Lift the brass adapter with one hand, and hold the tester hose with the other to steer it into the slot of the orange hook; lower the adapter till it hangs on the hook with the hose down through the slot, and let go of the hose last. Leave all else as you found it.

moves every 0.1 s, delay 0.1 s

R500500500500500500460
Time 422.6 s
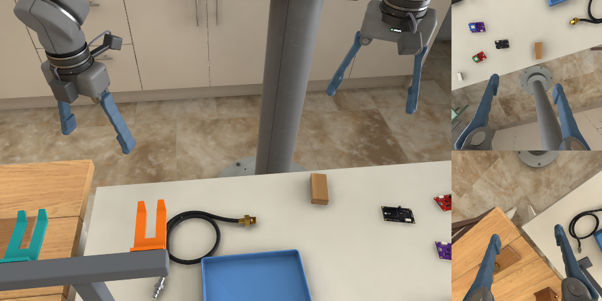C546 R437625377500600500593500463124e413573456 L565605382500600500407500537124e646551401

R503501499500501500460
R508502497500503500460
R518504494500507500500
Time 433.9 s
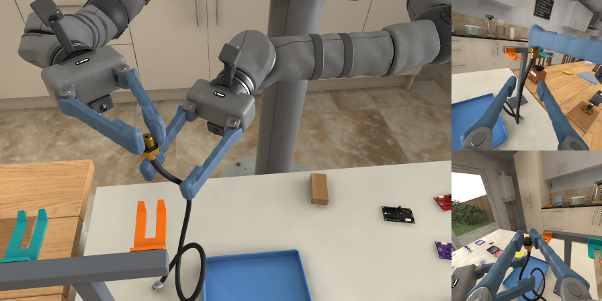C546 R478570322565500424424500435012e430598450 L479595326452517414413500549037e592581398

L500500500500500500476
hold
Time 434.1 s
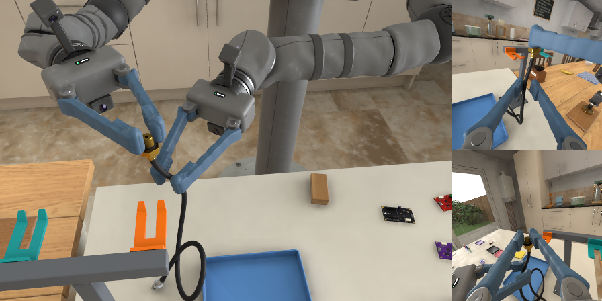C546 R478570322565500424424500435012e430598450 L479595326452517414413500549016e592581398

hold
hold
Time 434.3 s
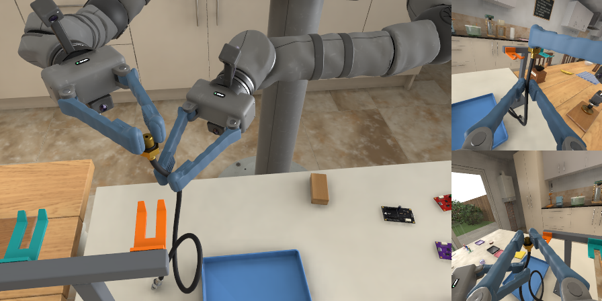C546 R478570322565500424424500435012e430598450 L479595326452517414413500549005e592581398

hold
hold
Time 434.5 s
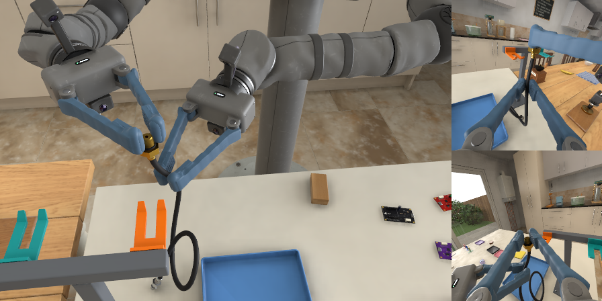C546 R478570322565500424424500435012e430598450 L479595326452517414413500549005e592581398

hold
hold
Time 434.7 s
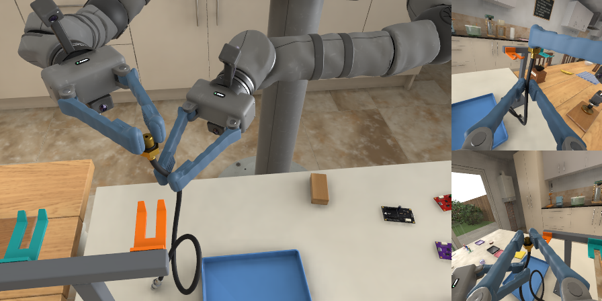C546 R478570322565500424424500435012e430598450 L479595326452517414413500549005e592581398

hold
hold
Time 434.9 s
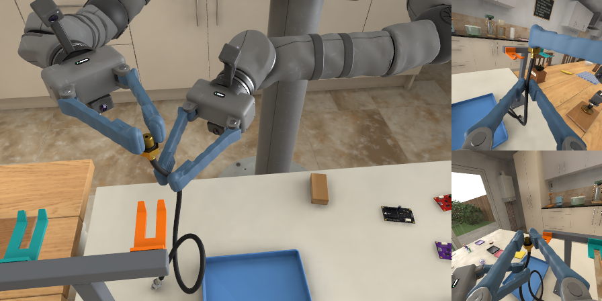C546 R478570322565500424424500435012e430598450 L479595326452517414413500549005e592581398

hold
hold
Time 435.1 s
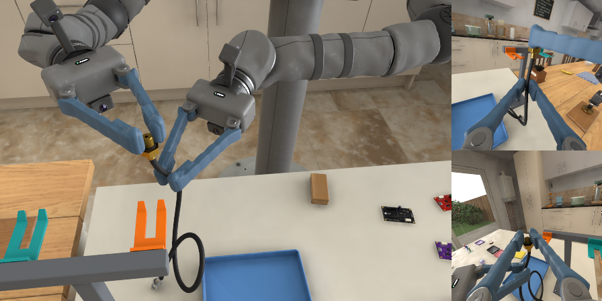C546 R478570322565500424424500435012e430598450 L479595326452517414413500549005e592581398

hold
hold
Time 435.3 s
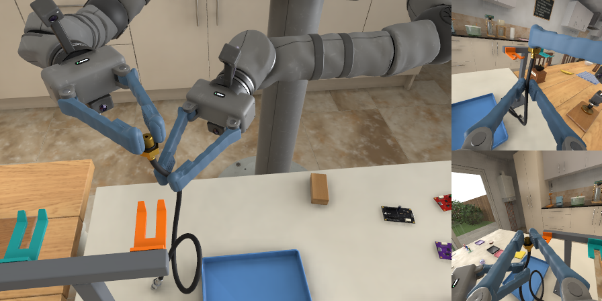C546 R478570322565500424424500435012e430598450 L479595326452517414413500549005e592581398

R501500499 L500500499
R501501496 L500501495
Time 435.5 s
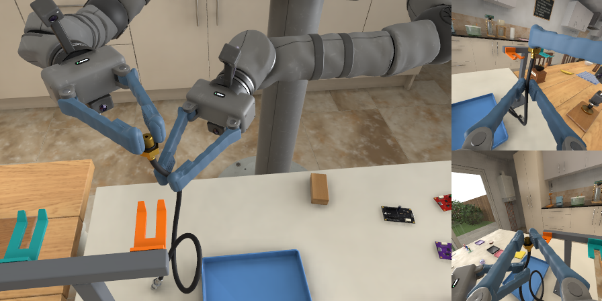C546 R478570322565500424424500435012e430598450 L479595326452517414413500549005e592581398

R501503492 L500503489
R501506484 L499507480
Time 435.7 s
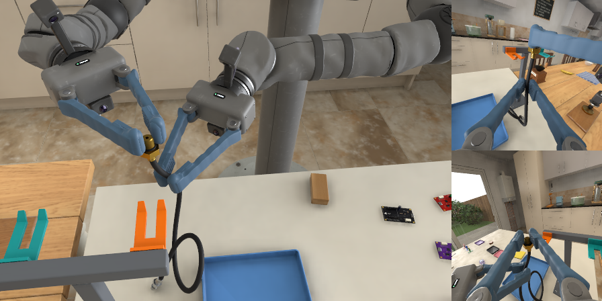C546 R478571321565500424424500435012e430598450 L479595325452517414413500549005e592581398

R502508478 L499510473e491495500
R503510475 L500512470e490495500
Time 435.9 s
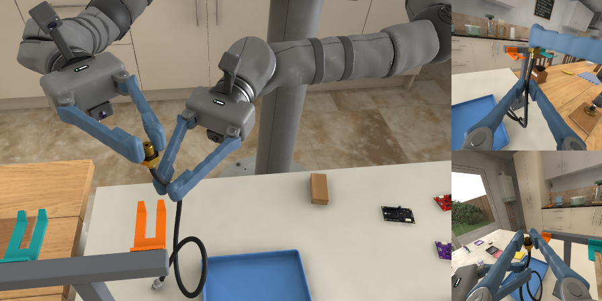C546 R479572318566500425425500434012e432598448 L479597321452517414413500549005e591581398

R503511476 L501512472e490496501
R502510479 L501511477e491498501
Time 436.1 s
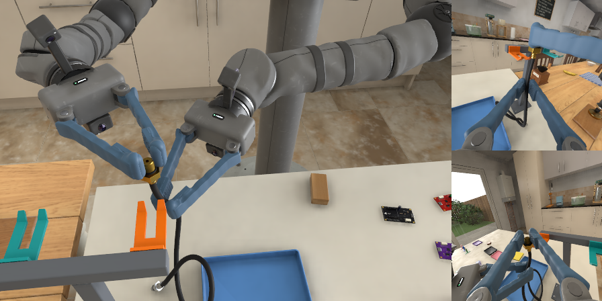C546 R479573314566500425425500434012e435597444 L479599316452517414413500549005e590580398

R501508481 L502509481e492499501
R501506483 L502506483e493498501
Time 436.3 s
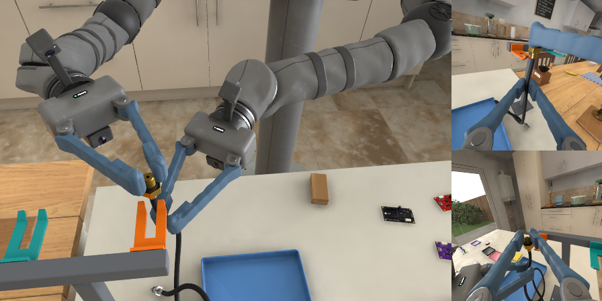C546 R480575310566500425425500434012e438597441 L479601312452517414413500549005e588580398

R502504483 L502504484e493497501
R502502483 L501503483e492496501
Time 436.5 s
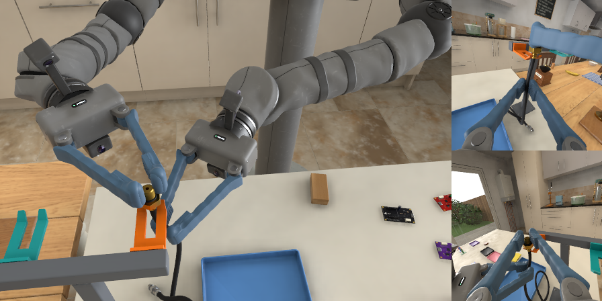C546 R480576307566500425425500434012e441596438 L479602309452517414413500549005e587579398

R502501483 L502502483
R502501486 L502501486
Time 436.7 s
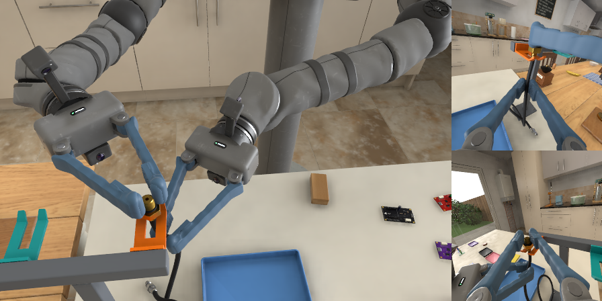C546 R480577304566500425425500434012e443594436 L479602306452517414413500549005e586579398

R501500490 L501501490
R501500494 L500500494
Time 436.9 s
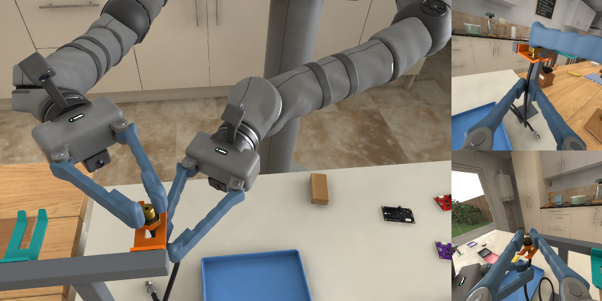C546 R480577302566500425425500434011e445592433 L480602304452517414413500549005e584578399

hold
L501500499
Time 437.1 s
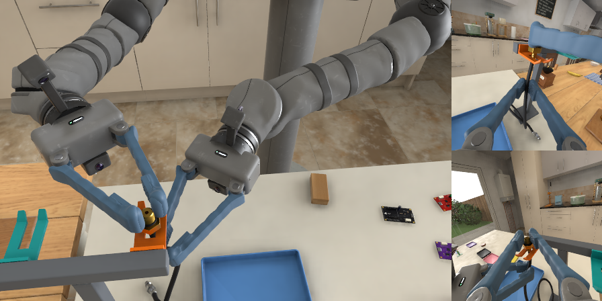C546 R480577301565500424424500435011e446592432 L480602303452517414413500549005e584578399

hold
hold
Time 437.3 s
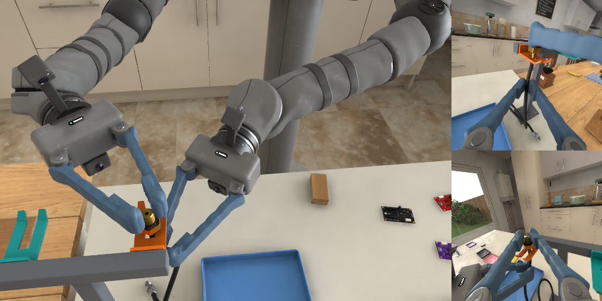C546 R481577301565500424424500435011e447591432 L480602303452517414413500549005e583578399

hold
R500501500 L500502500
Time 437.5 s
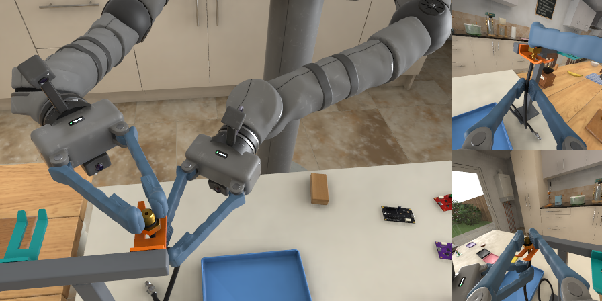C546 R481577301565500424424500435011e447591432 L480602303452517414413500549005e584578399

R499503500 L499504500
R499505500 L499505500
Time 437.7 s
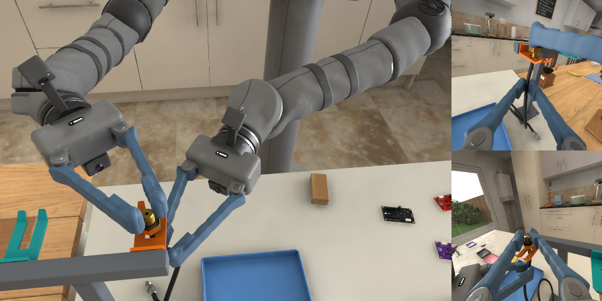C546 R481577301565500424424500435011e447591432 L480603303452517414413500549005e584578399

R499506500 L499506500
R500505500 L500506500
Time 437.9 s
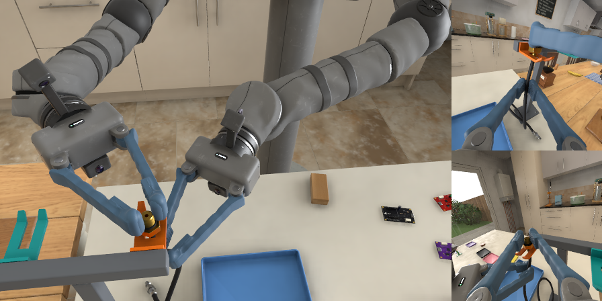C546 R480578301565500424424500435011e447592432 L480604303452517414413500549005e583578399

R500504500 L500505500
L500503500
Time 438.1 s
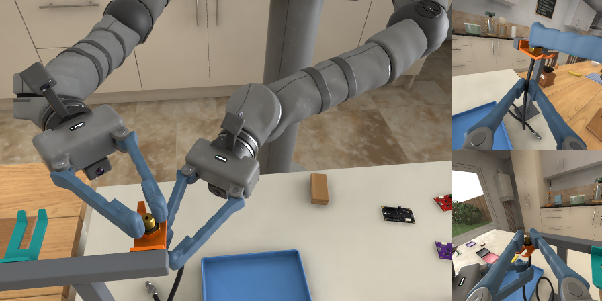C546 R480579301565500424424500435011e447592432 L480605303452517414413500549005e583579399

R500502500 L500503500
R500503500
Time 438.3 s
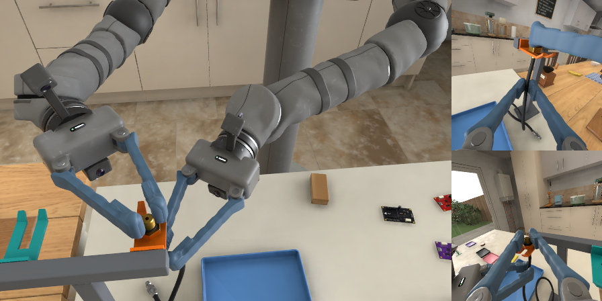C546 R480579301565500424424500435011e447592432 L480605303452517414413500549005e583579399

R500503500500500500500
R500500500 L500500500
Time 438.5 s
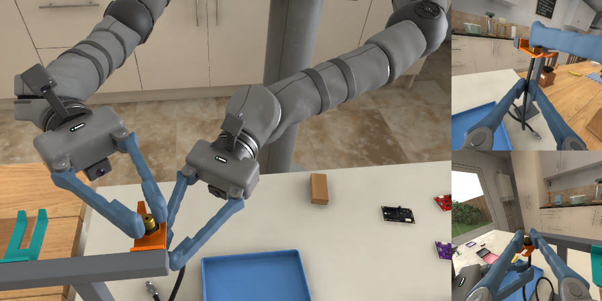C546 R480579301565500424424500435011e447592432 L480605303452517414413500549005e583580399

hold
hold
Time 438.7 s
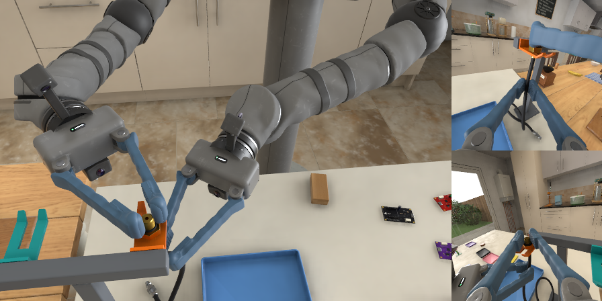C546 R480579301565500424424500435011e447592432 L480605303452517414413500549005e583580399

hold
hold
hold
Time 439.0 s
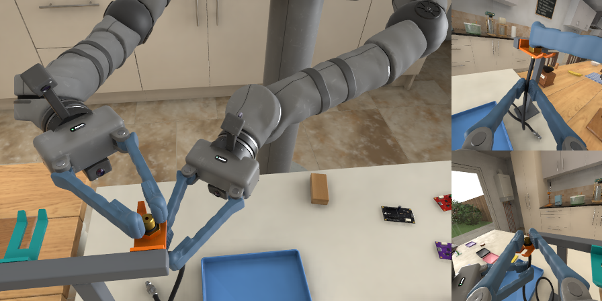C546 R480579301565500424424500435011e447592432 L480605303452517414413500549005e583579399

R500500500500500500517
hold
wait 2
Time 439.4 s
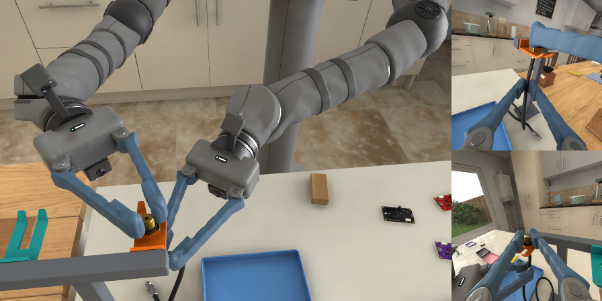C546 R480579301565500424424500435014e447592432 L480605303452517414413500549005e583579399

hold
hold
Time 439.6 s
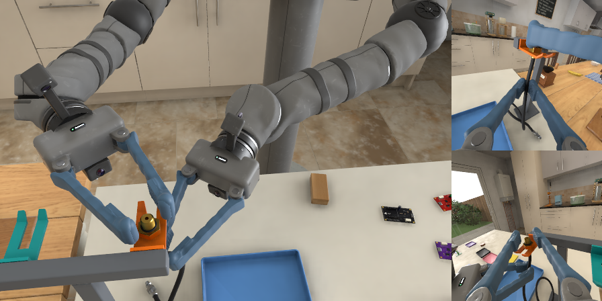C546 R480579301565500424424500435029e447592432 L480605303452517414413500549005e583579399

hold
R499499502
R496497505
R489493513
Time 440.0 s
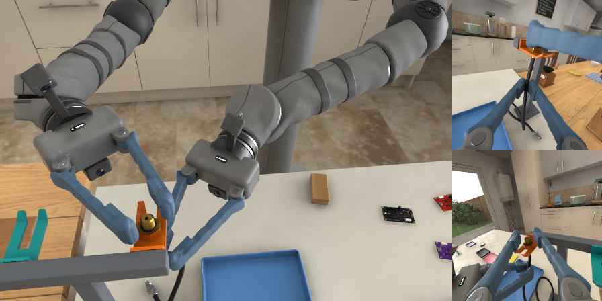C546 R480579301565500424424500435029e447593432 L480605303452517414413500549005e583579399

R480489522500500500532
R471487533
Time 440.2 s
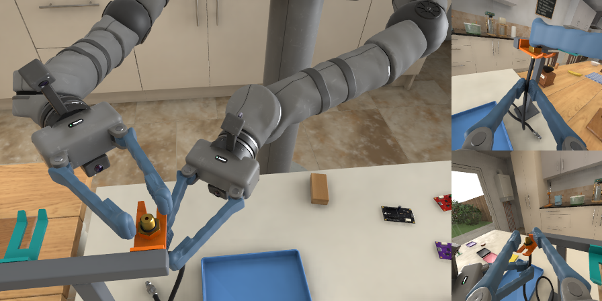C546 R479578303565500424424500435029e445593434 L480605303452517414413500549005e583579399

R466487540
R468489538
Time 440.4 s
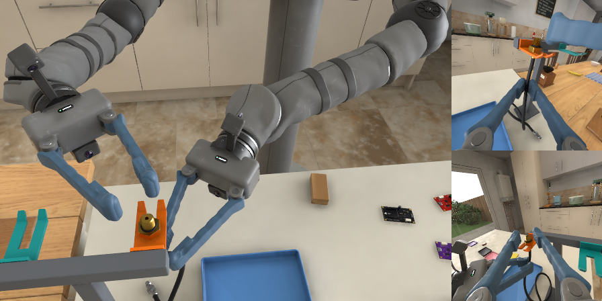C546 R474576308565500424424500435036e440595438 L480605303452517414413500549005e583579399

R474491531 L500501500500500500540
R484494520 L500501500500500500540
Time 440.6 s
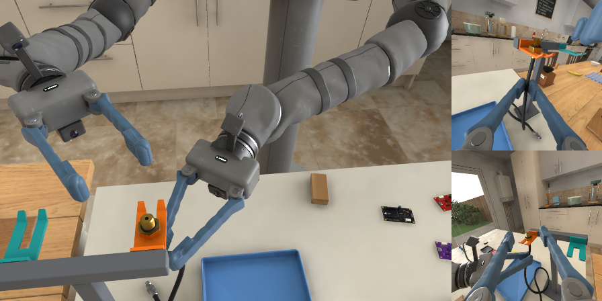C546 R468574315565500424424500435061e434596445 L480605303452517414413500549005e583579399

L500501500500499500540
L500500500500499500540
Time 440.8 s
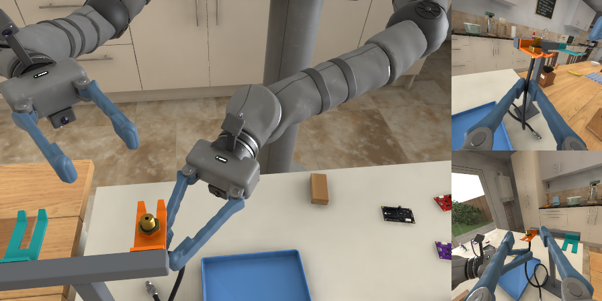C546 R465573319565500424424500435061e430597448 L480605303452517414413500549013e583580399

L500499500500500500534
hold
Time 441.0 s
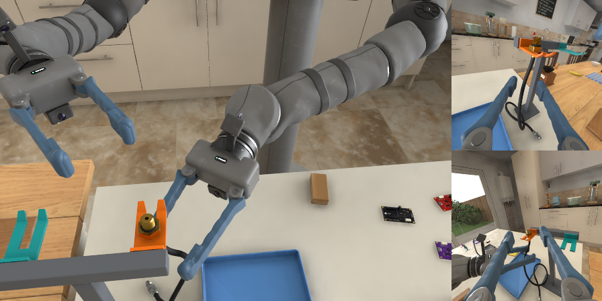C546 R464572320565500424424500435061e430597449 L480605303452517414413500549045e583580400

R500500500
hold
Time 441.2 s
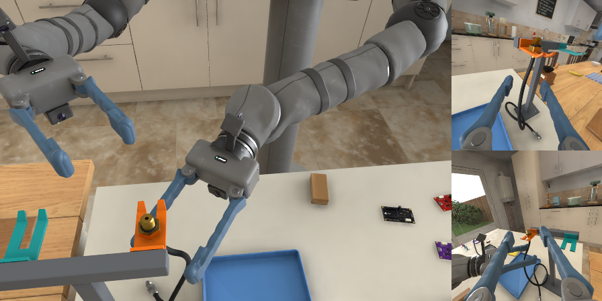C546 R464572320565500424424500435061e430597449 L480605303452517414413500549071e583580399

hold
L500500502
L500500506500500500518
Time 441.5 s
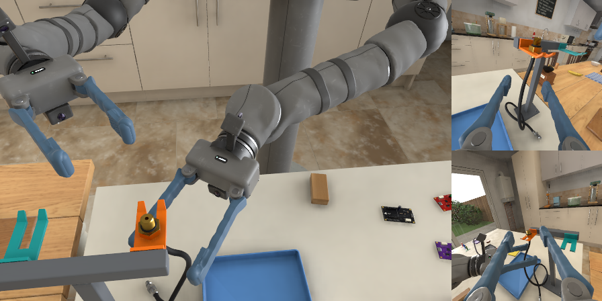C546 R464572320565500424424500435061e430597449 L480605303452517414413500549071e583580399

L503500517
L507500529
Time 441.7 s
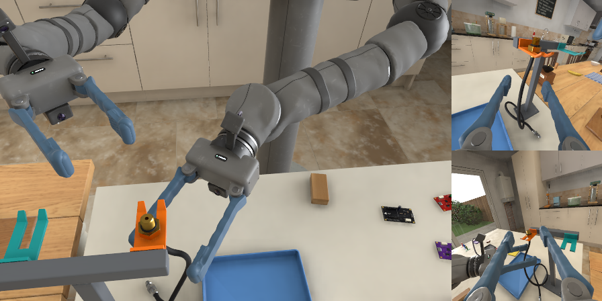C546 R464572320565500424424500435061e430597449 L480605304452517414413500549071e583580399

L513501541e533514497
L519500549e539516499
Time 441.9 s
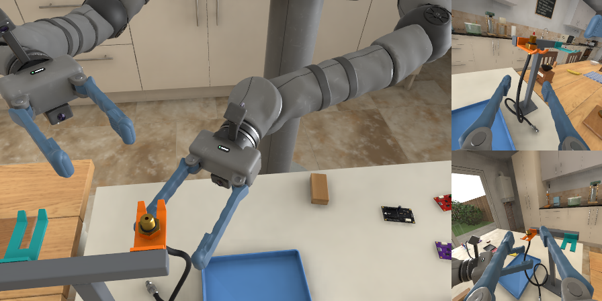C546 R464572320565500424424500435061e430597449 L481605310452518414413500549080e587582399

L520500549e537516500
L519500542e530515502
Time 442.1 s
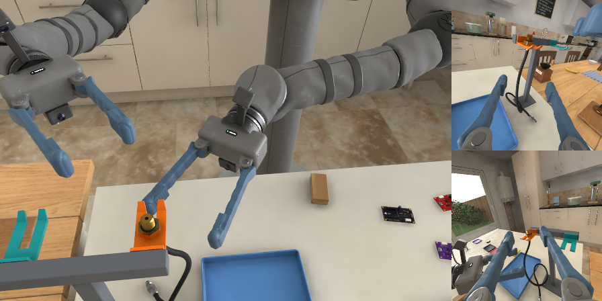C546 R464572320565500424424500435061e430597449 L484605318452518414413500549089e594584399

L513499529
hold
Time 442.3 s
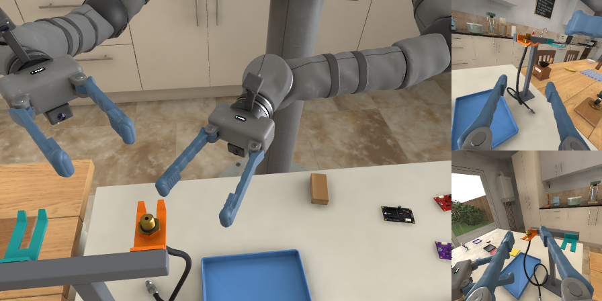C546 R464572320565500424424500435061e430597449 L488605325452518414413500549089e600587399

hold
hold
